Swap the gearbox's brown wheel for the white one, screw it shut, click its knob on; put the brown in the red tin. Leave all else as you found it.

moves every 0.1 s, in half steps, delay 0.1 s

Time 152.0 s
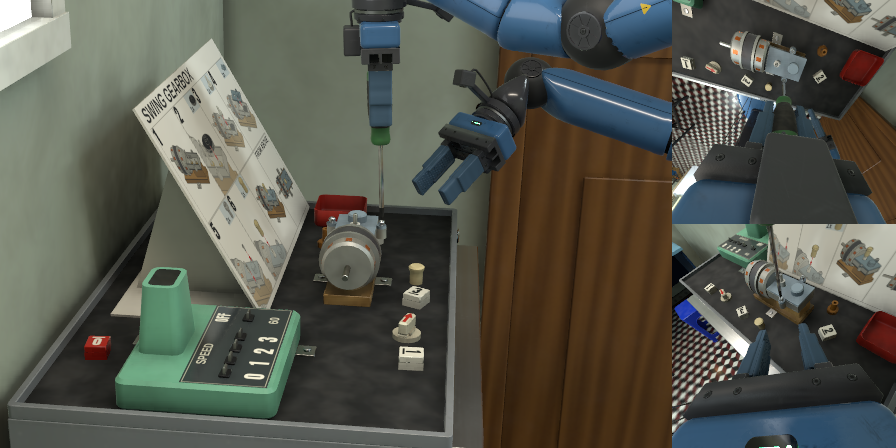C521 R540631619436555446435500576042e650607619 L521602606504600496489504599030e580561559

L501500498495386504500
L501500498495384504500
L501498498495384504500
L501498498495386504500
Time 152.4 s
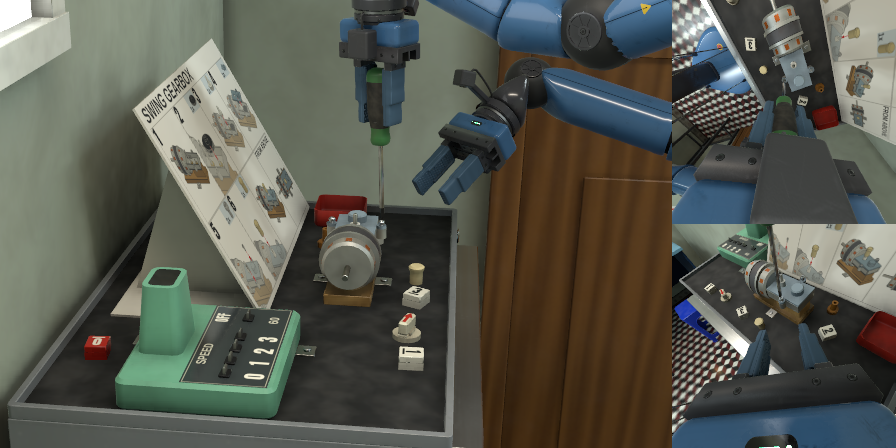C521 R540631619436555446435500576042e650607619 L521602605504600496416505554030e580561559

L500498500495386504500
L500498500495386504500
L501500498495398504500
L501502498496418503500
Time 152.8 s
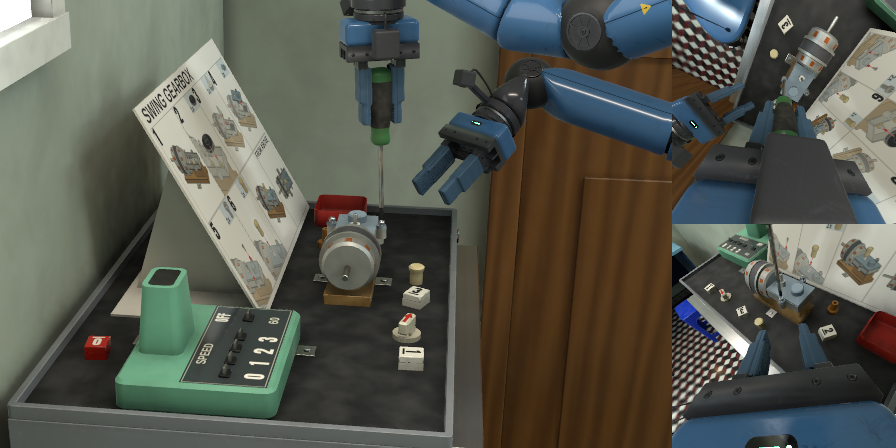C521 R540631619436555446435500576042e650607619 L521602605504600496402503480030e580561558

L503508499499454502500
L503512499500488500500
L504510497500518500500
L504510497501544498500
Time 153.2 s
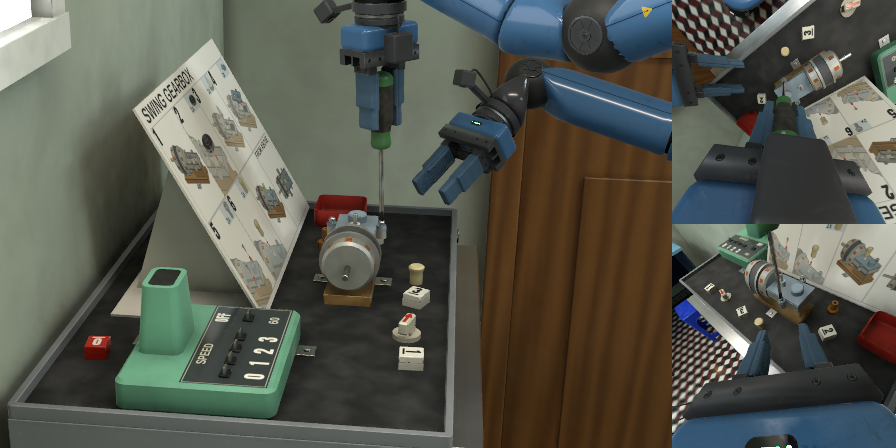C521 R540631619436555446435500576042e650607619 L521603605504600497423501436030e580561558

L504512497502574496500
L503512499503598495500
L501512498503610495500
L501512498504614493500
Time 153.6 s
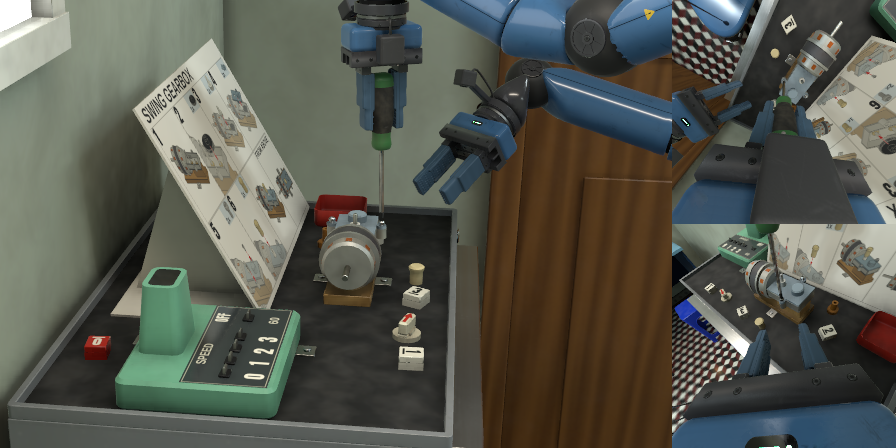C521 R540631619436554446435500576042e650607619 L522604605503600497402502483030e580562558

L501512498504616493500
L503512499503618495500
L503512499503618495500
L503512499504616493500
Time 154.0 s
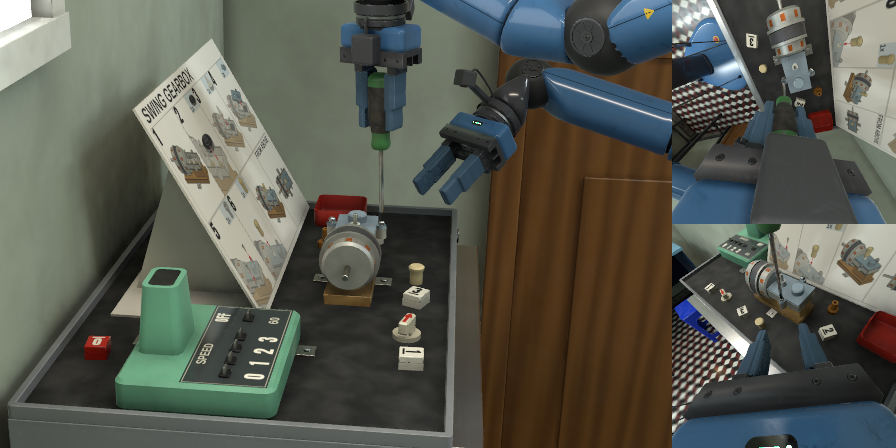C521 R540631618436555446435500576042e650607619 L521604605503600497424504565030e580562558

L503512499504618493500
L503512499503618495500
L504512497503618495500
L504512497504618493500
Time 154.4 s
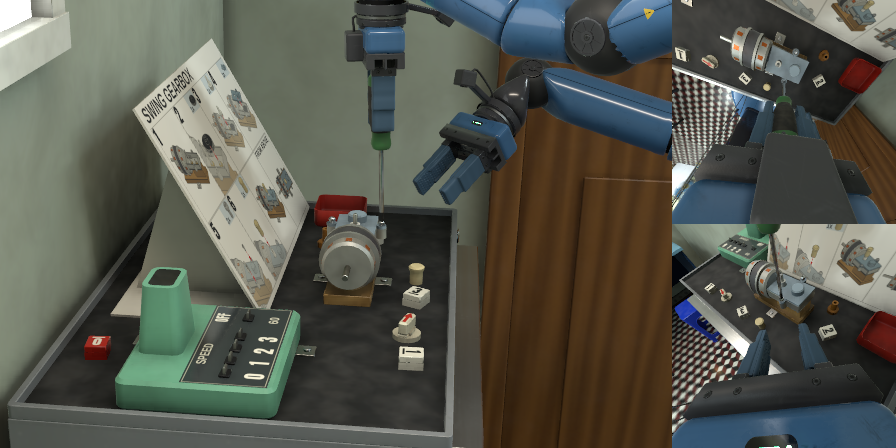C521 R540631618436555446435500576042e650607619 L522604605503600497503503600030e580562558

L504512497504616493500
L504512497503616495500
L504512497503618495500
L504512497503618495500
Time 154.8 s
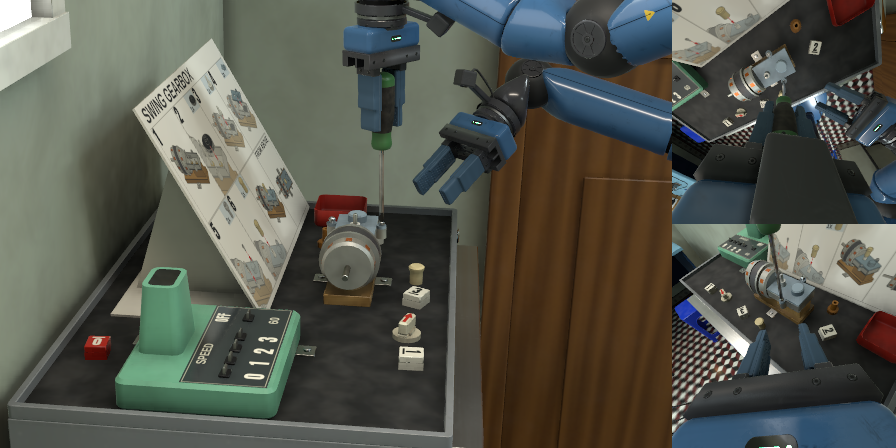C521 R540631618436555446435500576042e650607619 L522604605503600498572499570030e581563558

L504512497503618495500
L503512499501618494500
L503512499501618494500
L502512496504616493500
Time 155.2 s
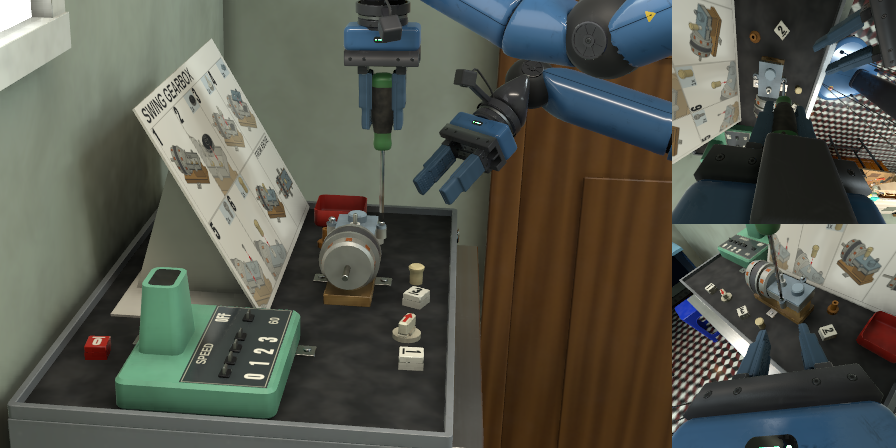C521 R540631618436554446435500576042e650607619 L522604605503600497597497477030e581563558

L502510496504602493500
L501508498503584495500
L503506499499550497500
hold
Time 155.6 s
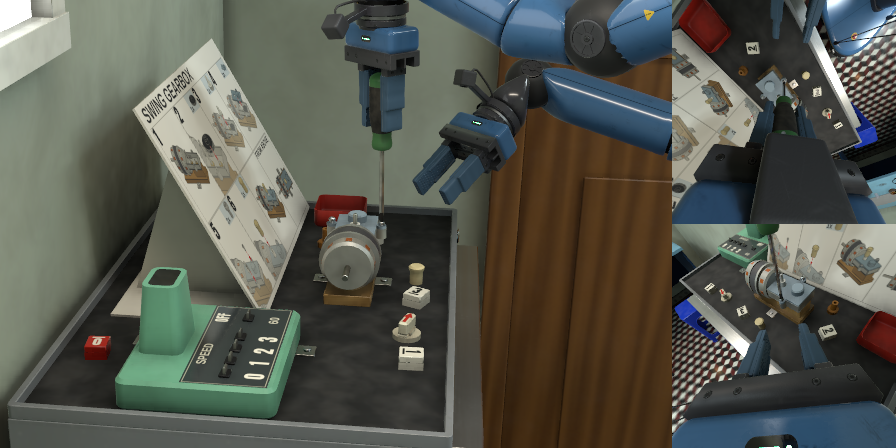C521 R540631618436555446435500576042e650607619 L522604605504600497560496420030e580562558

hold
L501506498
L501506498501502498500
hold
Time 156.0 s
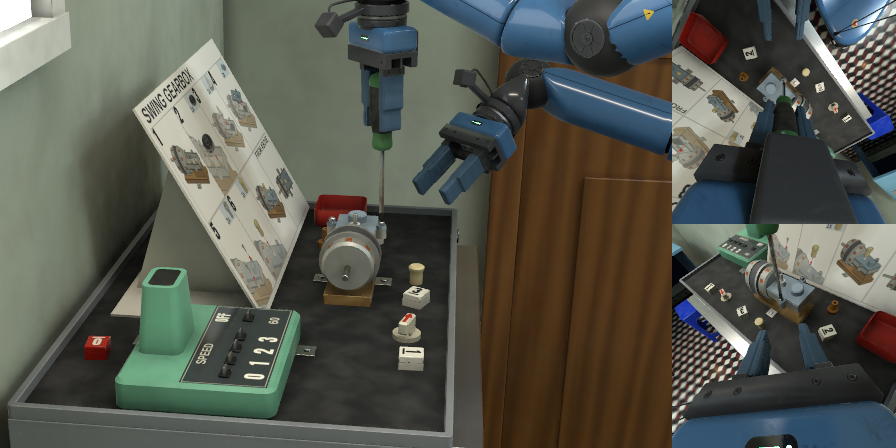C521 R540631619436555446435500576042e650607619 L522604605503600497548495412030e580562558

hold
L500498500498496499500
L499490502498490499500
L499488502498480499500
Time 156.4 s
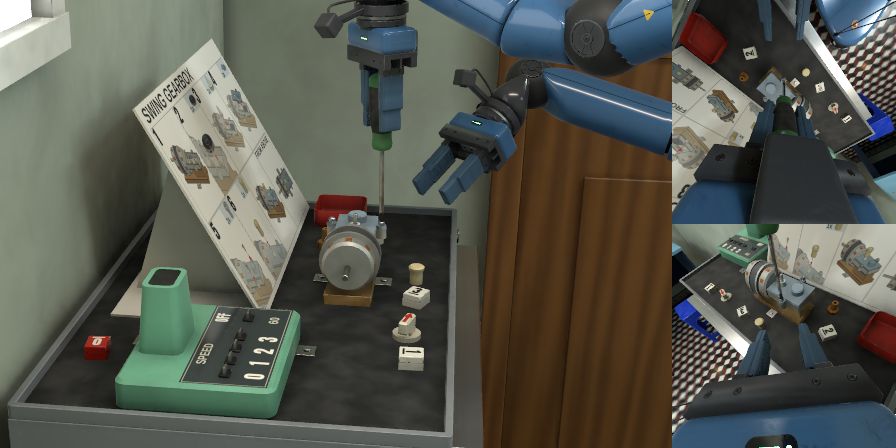C521 R540631618436555446435500576042e650607619 L522604605504600497549496413030e580562558

L500492500499464502500
L503496499498434504500
L503498499496406503500
L500500500496392503500
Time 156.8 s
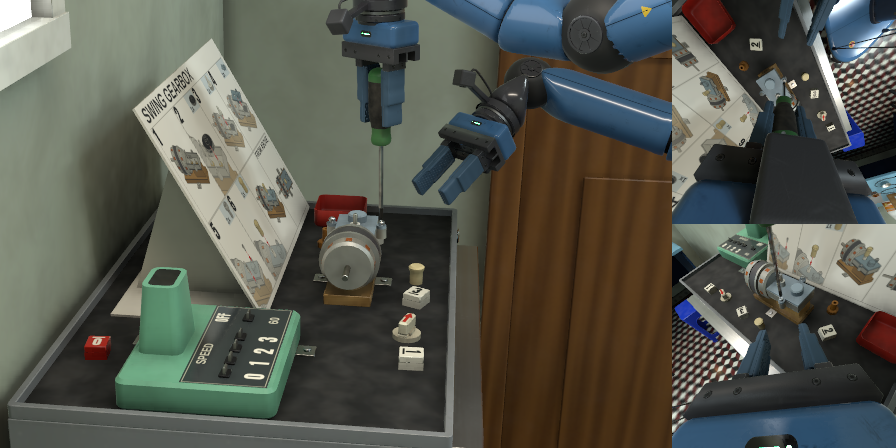C521 R540631619436555446435500576042e650607619 L521602605504600497567495426030e580562558

L499500502495388504500
L499498502494386504500
L499498502496384503500
L500498500495384504500
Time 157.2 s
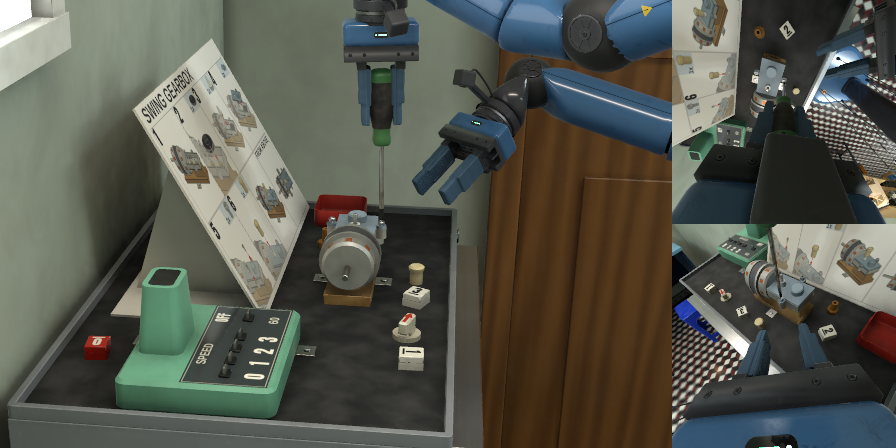C521 R540631619436555446435500576042e650607619 L521602606504600496599496511030e580561559

L501500498495386504500
L500498500495386504500
L500498500495384504500
L500498500495384504500
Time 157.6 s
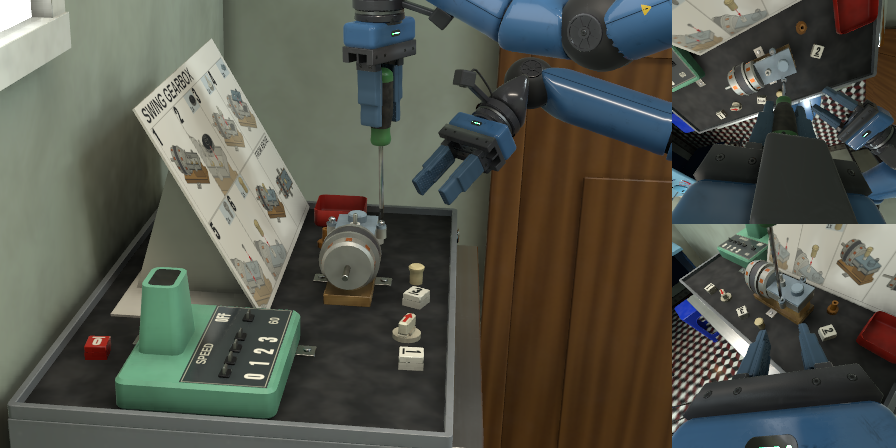C521 R540631619436555446435500576042e650607619 L521602606504600497554501584030e580561559

L500500500496386503500
L500500500496386503500
L501498498495384504500
L501498498495384504500
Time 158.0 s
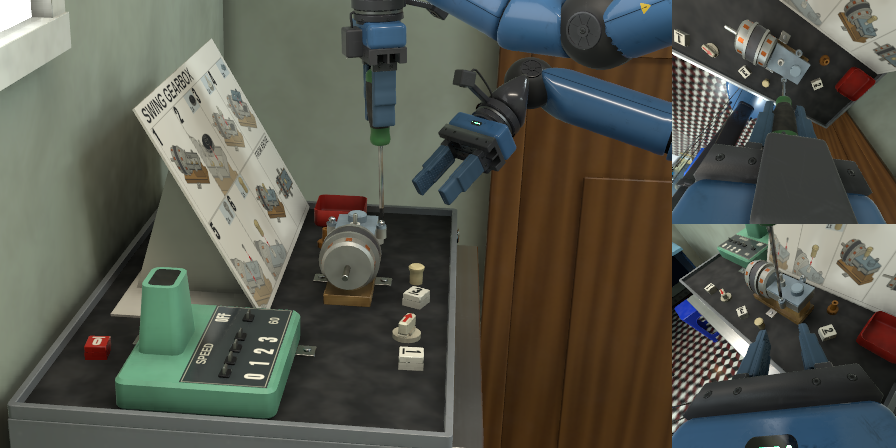C521 R540631619436555446435500576042e650607619 L521602606504600497468505595030e579560559

L501500498495384504500
L501500498495386504500
L500498500495386504500
L500498500495384504500
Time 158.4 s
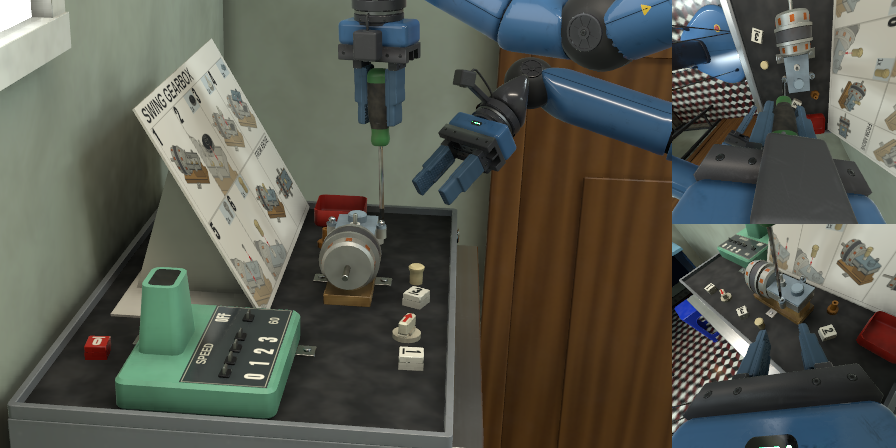C521 R540631619436555446435500576042e650607619 L521602605504600497410505544030e580561558

L501498498495386504500
L501500498496400503500
L501502498496418503500
L503506499497454501500
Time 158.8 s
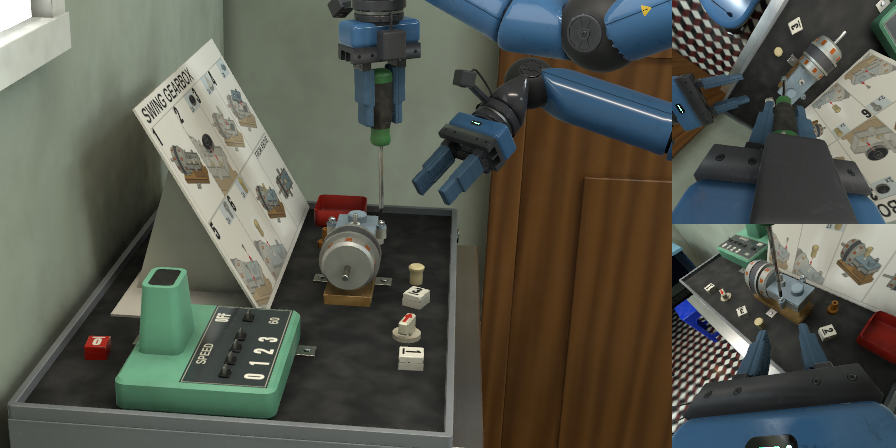C521 R540631619436555446435500576042e650607619 L521602605504600497408502460030e580561558

L503512499500488500500
L503512499500518500500
L504510497501544498500
L504512497504572497500
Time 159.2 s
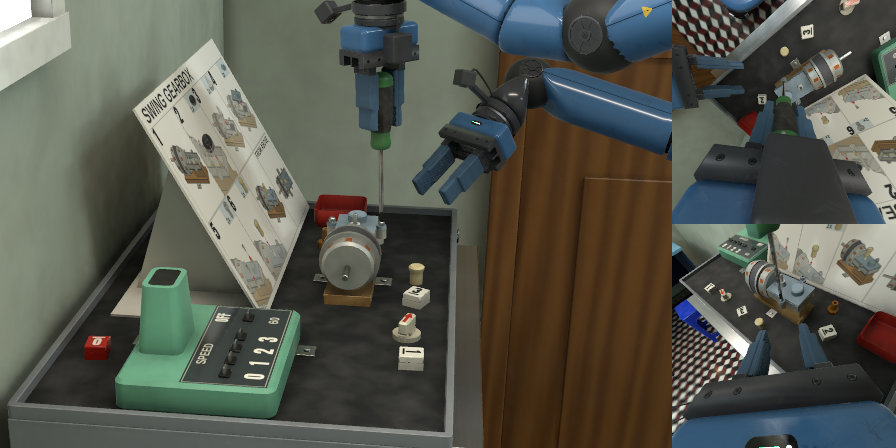C521 R540631618436555446435500576042e650607619 L521603605504600497420501440030e580562558

L503512499503596495500
L503512499503610495500
L501512498504616493500
L501512498504618493500
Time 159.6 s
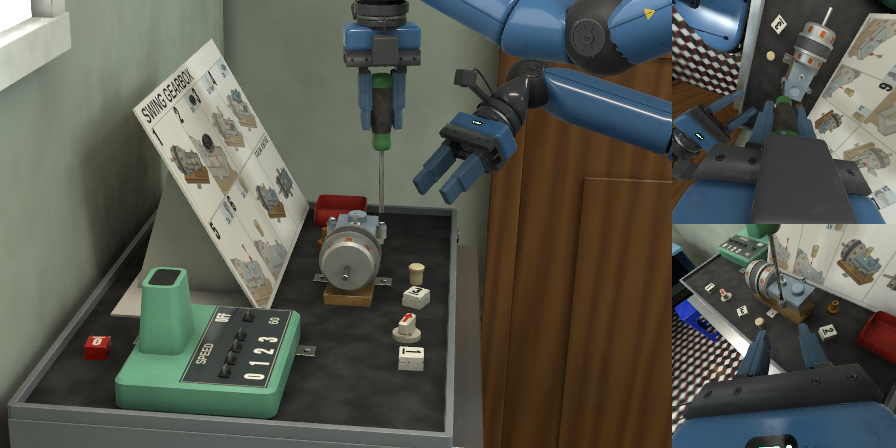C521 R540631618436555446435500576042e650607619 L522604605503600497400503504030e580563558

L503512499504618493500
L503512499503616495500
L503512499503616495500
L503512499504618493500
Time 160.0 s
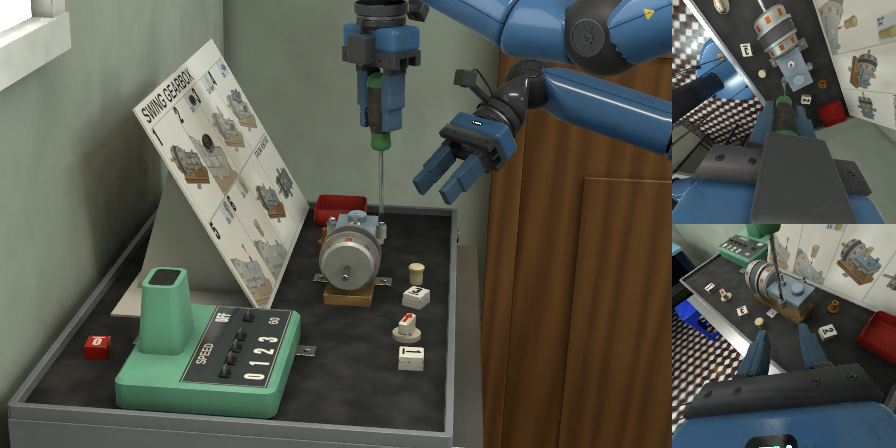C521 R540631618436555446435500576042e650607619 L521604605503600497440504580030e580562558

L503512499504618493500
L503512499504616493500
L504512497503616495500
L505512498503618495500
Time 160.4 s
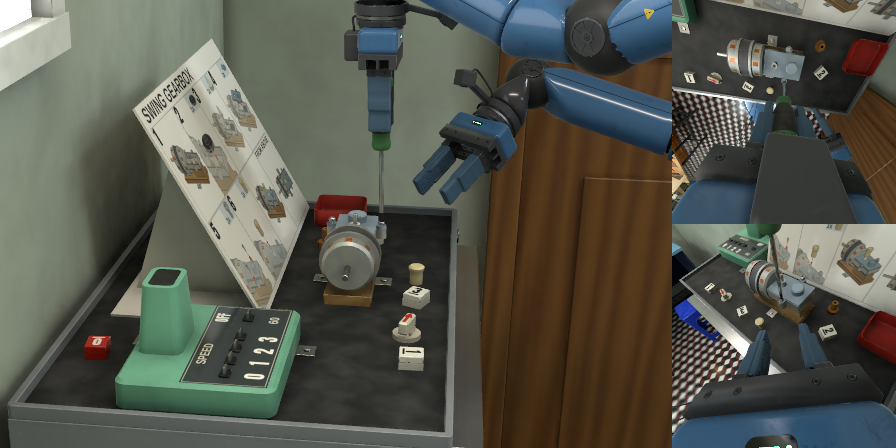C521 R540631618436555446435500576042e650607619 L521604605503600497525502597030e580562558

L504512497503618495500
L504512497504616493500
L504512497504616493500
L504512497503618495500
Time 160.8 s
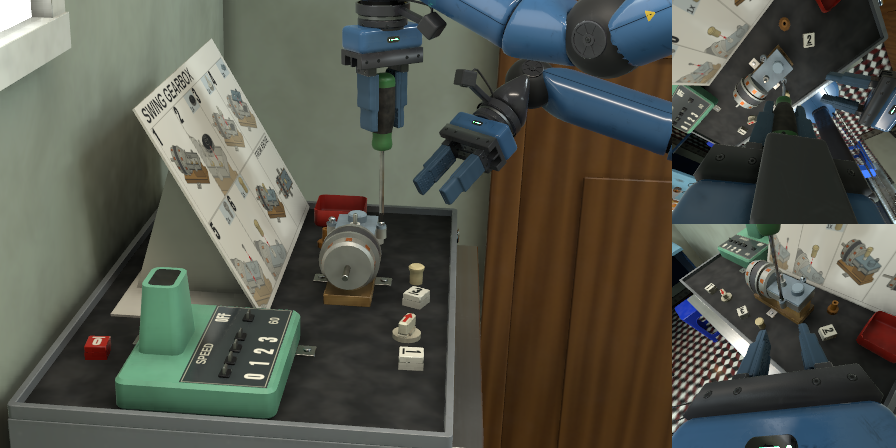C521 R540631618436554446435500576042e650607619 L522604605503600498591498542030e581563558

L504512497503618495500
L503512499501618494500
L501512498501614494500
L501510498503602495500
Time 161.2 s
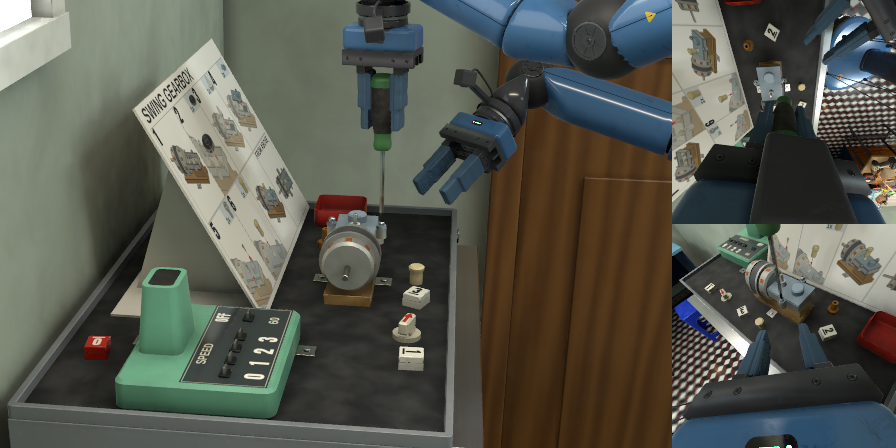C521 R540631618436554446435500576042e650607619 L522604605503600497589496455030e581563558

L501508498503584495500
L501506498500550496500
hold
hold
